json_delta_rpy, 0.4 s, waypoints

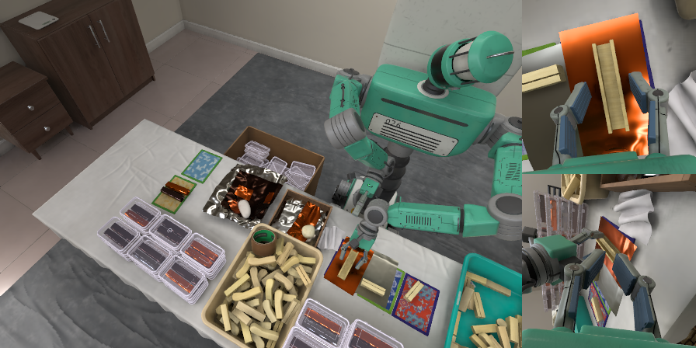R 400 -66 92, 90 -8 -42, -42 4 -91, 13. L 563 -20 43, 48 -4 -88, -9 -100 0, 48. Base. Camera 1079 -101 1095, -53 -29 -80, -48 88 0

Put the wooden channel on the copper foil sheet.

{"right": {"position": {"x": -0.2, "y": 0.1, "z": 0.1}, "rotation": {"roll": -0.3, "pitch": 0.4, "yaw": 0.0}}, "left": {"position": {"x": -27.1, "y": 8.0, "z": 80.0}, "rotation": {"roll": 0.1, "pitch": 0.0, "yaw": 0.0}}, "base": {"forward": 0.6, "left": -0.2, "turn_left": 0.0}}
